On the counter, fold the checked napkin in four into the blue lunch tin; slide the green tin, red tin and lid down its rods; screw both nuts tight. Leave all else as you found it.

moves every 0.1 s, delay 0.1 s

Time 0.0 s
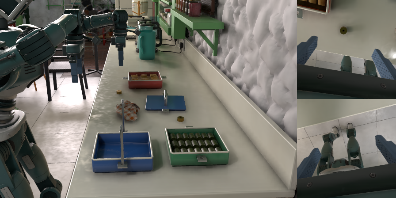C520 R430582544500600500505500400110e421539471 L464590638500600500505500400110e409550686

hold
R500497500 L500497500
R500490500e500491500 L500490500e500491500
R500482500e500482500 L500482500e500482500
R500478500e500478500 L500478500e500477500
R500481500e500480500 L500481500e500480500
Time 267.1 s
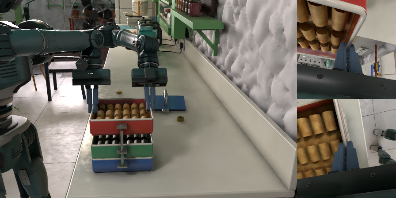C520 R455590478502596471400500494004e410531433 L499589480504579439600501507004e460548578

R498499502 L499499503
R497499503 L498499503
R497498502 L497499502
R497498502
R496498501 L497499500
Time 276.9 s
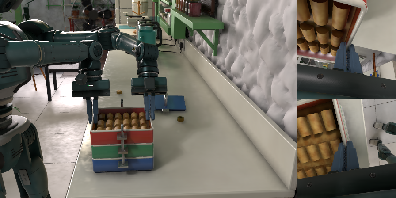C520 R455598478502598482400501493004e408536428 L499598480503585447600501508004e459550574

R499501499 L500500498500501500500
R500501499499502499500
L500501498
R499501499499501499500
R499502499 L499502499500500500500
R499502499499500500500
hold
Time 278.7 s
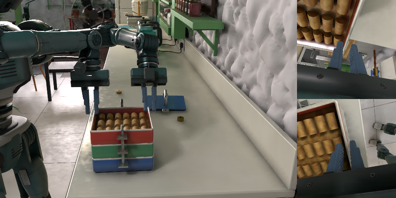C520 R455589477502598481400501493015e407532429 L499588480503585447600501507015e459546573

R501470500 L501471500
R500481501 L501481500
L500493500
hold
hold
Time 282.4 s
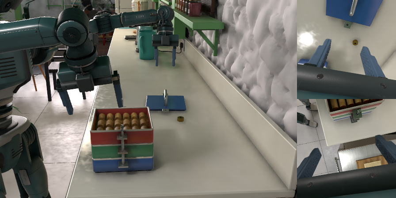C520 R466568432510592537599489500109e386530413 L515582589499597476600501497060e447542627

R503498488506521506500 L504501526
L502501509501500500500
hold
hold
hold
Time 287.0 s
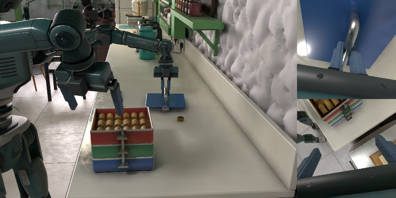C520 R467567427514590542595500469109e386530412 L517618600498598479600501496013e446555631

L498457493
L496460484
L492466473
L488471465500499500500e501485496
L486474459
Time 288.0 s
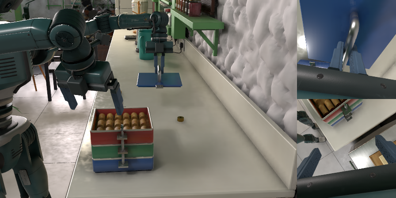C520 R467567427514590542595500469109e386530413 L508585572499598480600500499013e448541626

L485489453499499500500e508488480
L484490452
L484492452500499500500
L484494452500498500500
L484494452
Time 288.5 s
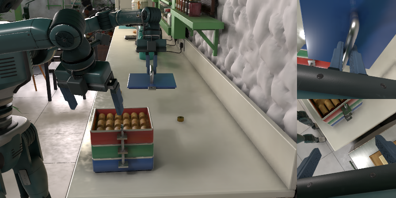C520 R467567427514590542595500469109e386530413 L499580547500598480600500501013e452536615

L484495452500499500500
L484496452500499500500
L484497451
L484498451499499500500
L484498452499498500500e502493463
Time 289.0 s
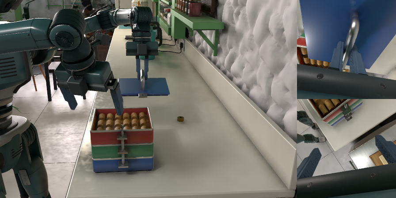C520 R467567427514590542595500469109e386530413 L491578522500598481600501503013e456533598

L484499452e500493460
L484499451500499500500
L484500451500499500500
L484499451
L484499452499498499500
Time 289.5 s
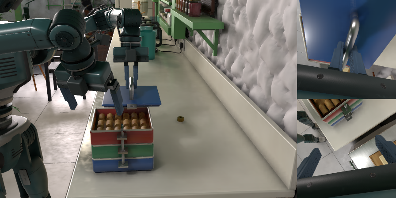C520 R467567427514590542595500469109e386530413 L483578496500598481600501506013e456531576

L484499455
L490499471
L497499490500500500500
L501499501
hold
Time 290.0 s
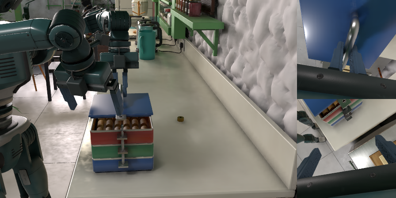C520 R467567427514590542595500469109e386530412 L477578478501598480600501507013e452532559

hold
hold
L500506500
L500512499
L500510499
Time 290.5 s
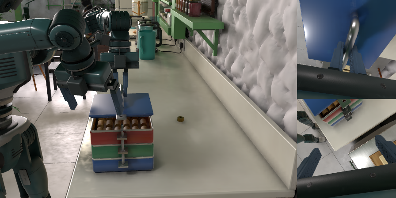C520 R467567427514590542595500469109e386530412 L477578479501598480600501507013e452532560

hold
hold
hold
hold
L500500501500500499500
L500501501
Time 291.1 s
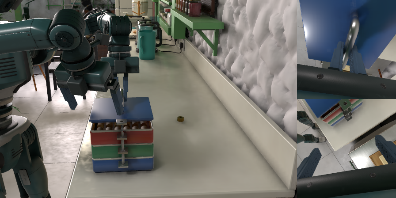C520 R467567427514590542595500469109e386530412 L477581478501598480600501507013e452533560

L500502501
L500504501
L500504501
L500504501
L500502500
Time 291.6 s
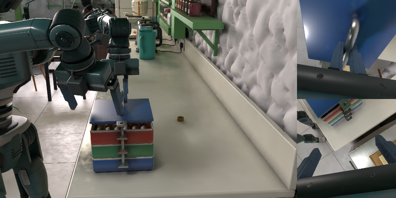C520 R467567427514590542595500469109e386530412 L477583479501598480600500508013e453534560

hold
hold
hold
L499506500
L499512500
L500513500
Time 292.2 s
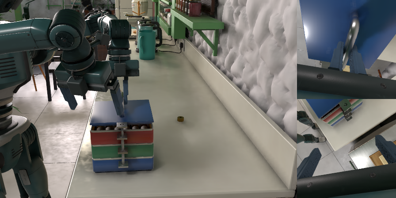C520 R467567427514590542595500469109e386530412 L477584479502598480600500508013e453535560

L500508500
hold
L500506500
hold
hold
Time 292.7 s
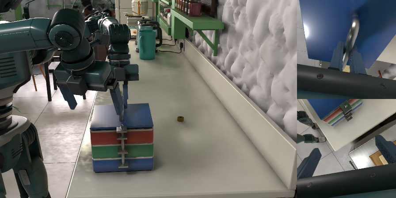C520 R467567427514590542595500469109e386530412 L477587479502598480600500507013e453536561

L501503500
L502501500
L501501501
L500501502
L499501502
L498500500
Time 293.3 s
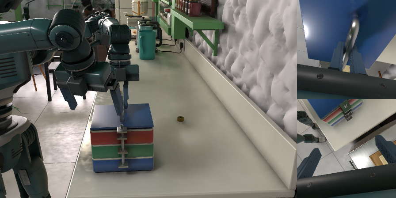C520 R467567427514590542595500469109e386530412 L477588479502598480600500508013e453536561

hold
L498499499
L499499498
hold
L500499498500500501500
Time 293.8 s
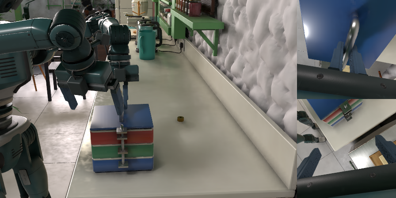C520 R467567427514590542595500469109e386530413 L477588479502598480600500507013e453536561

L501499499
hold
L501499500
L501500500
L500501500
L499502500
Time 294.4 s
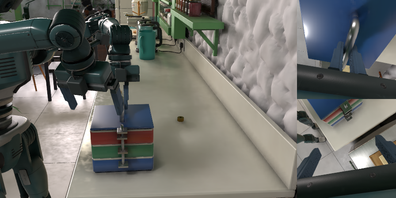C520 R467567427514590542595500469109e386530413 L477588479501598480600501507013e453536560

L499502500
hold
hold
L500501500500500500532
hold
L500501500
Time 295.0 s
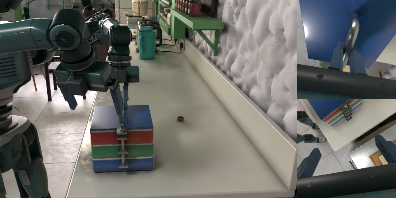C520 R467567427514590542595500469109e386530412 L477588479501598480600501507017e454537561

hold
hold
hold
L500497500
L500484500
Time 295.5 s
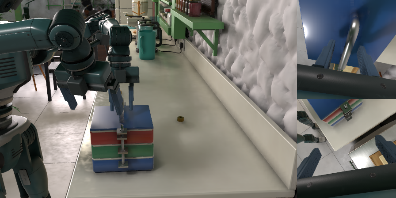C520 R467567427514590542595500469109e386530412 L477589479501598480600501507045e454537561

L500468500
L499460500
L499462500
L500476500
L501491500
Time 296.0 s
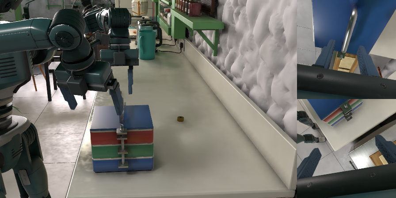C520 R467567427514590542595500469109e386530412 L477574479501598480600501507045e451530559

hold
hold
R497504478492483495460 L502502507503484503505
R494509457484466491460 L505504514505467506500
R493511447482457491460 L508505517506459506500e498493503
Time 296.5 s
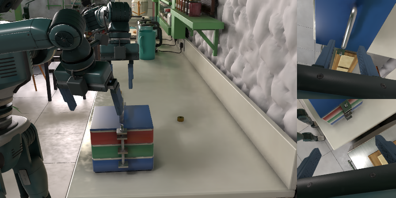C520 R467567424513591539597496478106e387530413 L477572480501598482599502515045e450529559

R494510447482456493460 L508505518506459506500
R494510446482455494462 L507504519506459505500
R493510446482455496500 L507505519506459504500
R493510446483454499500 L507505517507459503500
R494509450484457500500 L506504516506461503500
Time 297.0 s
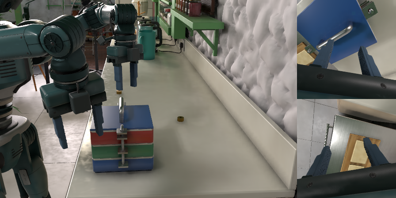C520 R464573396504599515582488556061e393533416 L481574489500600494562505579050e450527560

R496506468490472501500 L504502510504475501500
R498501487
R501499498498498500500
L500500500
R500500500
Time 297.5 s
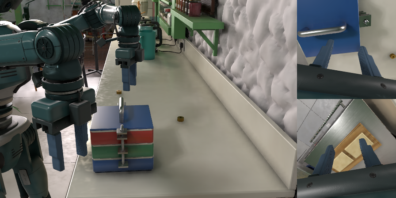C520 R462575382501600501552498585050e399535419 L483575493499600500529500596050e450526560

hold
hold
B500501501
B500502506
B500505515
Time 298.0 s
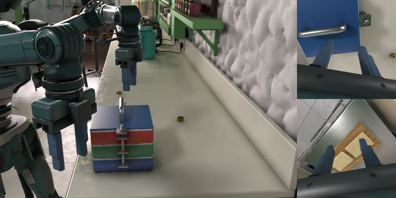C520 R462575382501600501552499585050e398535419 L483575493499600500529500596050e450526560

B500508526
B500512537
B501515547
B501518556
B500520564
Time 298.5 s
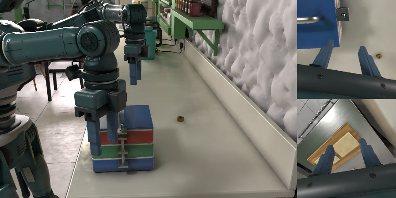C520 R479575399501600501543499590050e411535429 L488575512499600500519500598050e448526575

B500521570
B500523575
B500525579
B499526582
B499525582
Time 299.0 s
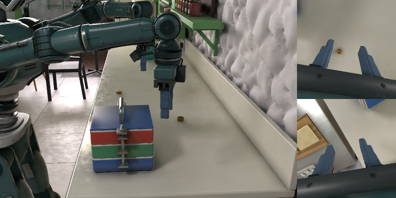C520 R513575447500600501518499598050e440535459 L492576558499600500493500600050e437526609

B500525581
B500525579
B500524575
B500522570
B500519562
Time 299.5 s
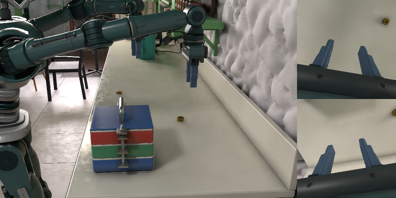C520 R534575510500600501489499599050e461535500 L482576610499600499464500593050e415526643

B500516554
B500514545
B501511536
B501508525
B500504514
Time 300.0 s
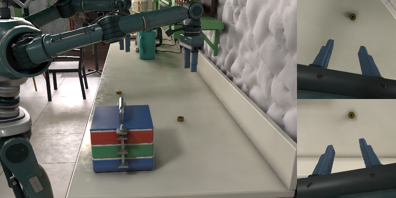C520 R537575553500600501470499595050e468535528 L467576641500600499447500585050e396526660

hold
hold
hold
hold
hold
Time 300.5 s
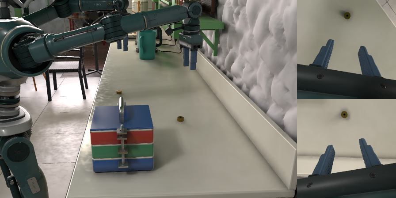C520 R537575557500600501468499595050e468535532 L465575644499600499445500584050e393526662

hold
hold
R494514497 L495514495
R487529494 L489529490
R484538491500501500500 L487538488
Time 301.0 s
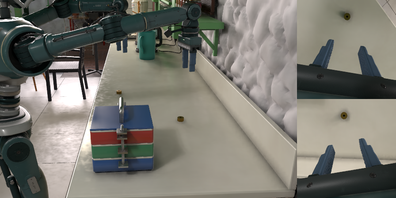C520 R536579557500600501468499595050e468535529 L464579643499600499445500584050e393527663

R486540493 L490540489
R490542496 L493543493
R495543498 L497543498
R498543499 L499543499
R500544499 L500543500
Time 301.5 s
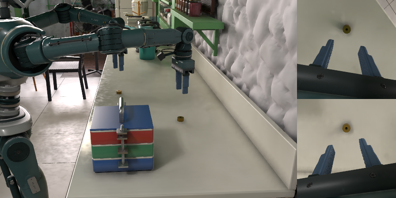C520 R531601555500600501469499595050e467542513 L460601640499600500445500583050e392534669

R500544500 L500544499
R500543500 L500543500
R500532500 L500532500
R500514500 L500515501
R500502501
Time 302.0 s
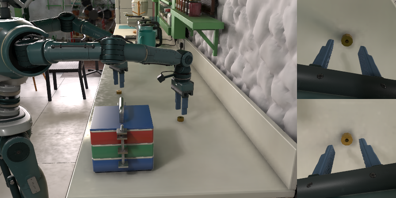C520 R531621554500600501469499595050e469551514 L460621639499600500445500583050e395545669

L499499500
hold
hold
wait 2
R501499499 L501500500
hold
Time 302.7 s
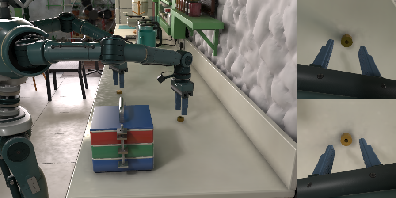C520 R531620555500600501469499595050e469551514 L460621639500600500445500583050e395545669

L501500499
hold
hold
R500510500500500500495 L499510500500500500495
R499520500 L499519500
R499523500 L500522501
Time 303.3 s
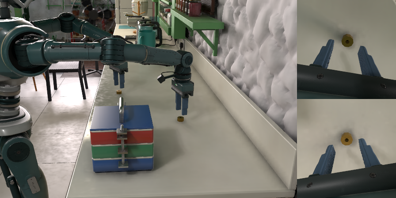C520 R531621555500600501469499595045e469552514 L460622639500600500445500583045e395546669

R500519500 L500518501
R500510500 L500510500
R500503500 L499504499
R500500500
R500500500500500500460 L500500500500500500460
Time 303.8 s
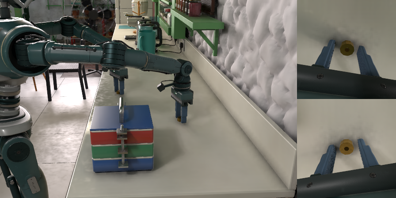C520 R531629555500600501469499595045e469555515 L460630639499600500445500583045e396550668

R500500500500500500460 L500500500500500500460
R500500500500500500460 L500500500500500500460
hold
hold
hold
